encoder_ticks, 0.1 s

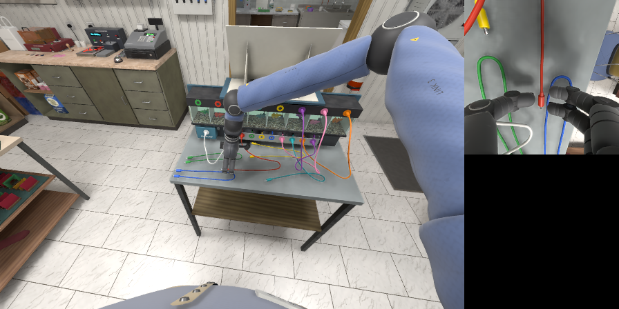R joints 102 10 -120 102 -56 9 -3, 679 96 27, -6 8 -99, -100 -6 5, 21, tips 0 -22 158, 15 21 161, -15 21 160. Torso joints 741. Base. Camera 137 6 707, 68 9 -73, 13 -99 0
3203,2163,683,3205,1413,2148,2019,21,0,-22,158,15,21,161,-15,21,160,741,0,0,2048

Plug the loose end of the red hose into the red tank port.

3195,2134,672,3182,1400,2153,2008,21,0,-22,158,15,22,160,-15,21,160,741,0,0,2048
